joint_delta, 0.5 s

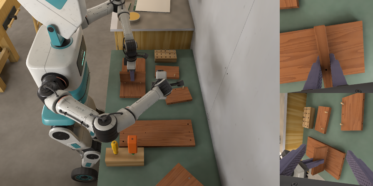R joints 99 40 -100 86 -46 55 -147, 524 -39 227, 1 72 -70, 0 -70 -72, 104. L joints 96 39 -111 118 -94 73 77, 378 147 66, 1 0 -100, -3 -100 0, 18. Torso joints 369. Base. Camera 420 -864 1180, 0 62 -78, 100 -1 -1

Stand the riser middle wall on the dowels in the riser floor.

R499496501493502504498500 L478499488489480481497483 T499 B500500500
